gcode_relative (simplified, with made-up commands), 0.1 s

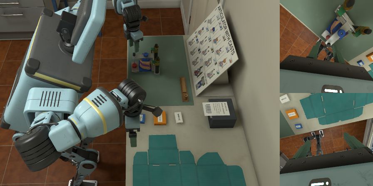R 375 -328 277, 0 0 -100, 0 -100 0, 110. L 380 257 142, 1 0 -100, 51 -86 1, 43. Base. Camera 397 -911 1206, 0 63 -78, 100 -2 -1

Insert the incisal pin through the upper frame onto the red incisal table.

T2 G91 G1 X-1.2 Y15.3 Z12.0 A0.7 B-0.1 C-0.1 S69.8
